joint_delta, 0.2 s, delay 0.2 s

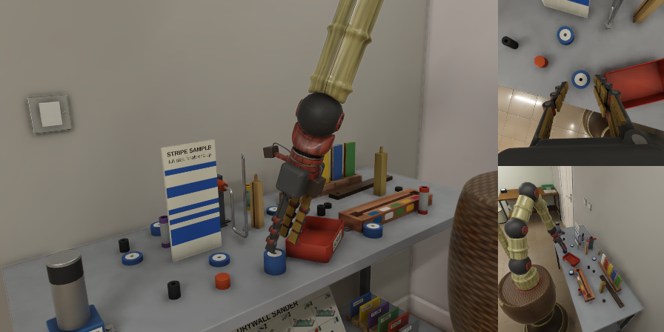R joints -47 20 23 116 -68 12 -78, 425 345 83, 32 5 -94, 19 -98 1, 57. Torso joints 295. Camera -116 905 442, 72 -64 -25, -67 -74 -4

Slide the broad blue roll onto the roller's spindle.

R504504541464462496535500
